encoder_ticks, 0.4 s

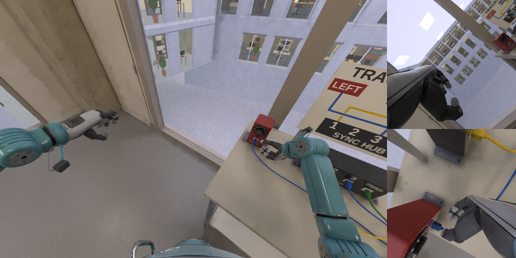R joints 13 21 7 99 32 -82 142, 521 -335 76, 80 46 -39, -26 -32 -91, 28, tips 15 25 125, 24 68 126, 6 68 125. L joints -6 81 -4 125 56 -13 13, 467 291 253, 52 -24 -82, -66 50 -56, 16, tips 17 -25 107, 17 -68 108, 6 -43 74. Torso joints 398. Base. Head 0 46. Camera 121 0 606, 70 0 -72, 0 -100 0
2192,2287,2128,3178,2416,1117,3667,28,15,25,125,24,68,126,6,68,125,1979,2968,2000,3467,2691,1904,2193,16,17,-25,107,17,-68,108,6,-43,74,398,0,0,2048,2049,2571

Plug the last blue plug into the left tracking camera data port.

2178,2321,2180,3362,2462,947,3738,28,15,25,125,23,69,125,6,69,125,1977,2969,2002,3467,2690,1903,2194,16,17,-25,107,17,-68,107,6,-44,74,398,0,0,2048,2049,2571
